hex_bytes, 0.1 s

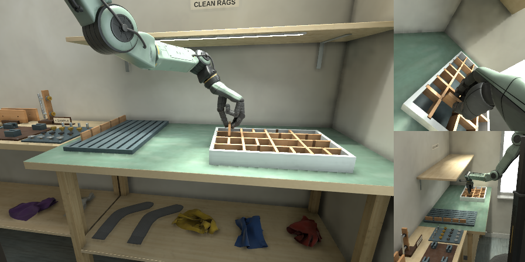R 127 198 777, -1 100 -9, 99 0 -13, 4, tips 20 44 148, 31 68 150, 8 67 150, -14 46 71. Base. Camera 295, 0 28 96, 100 2 0

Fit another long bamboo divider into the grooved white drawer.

80480580A800800800FFF800800800800800800800800800800800800800800800
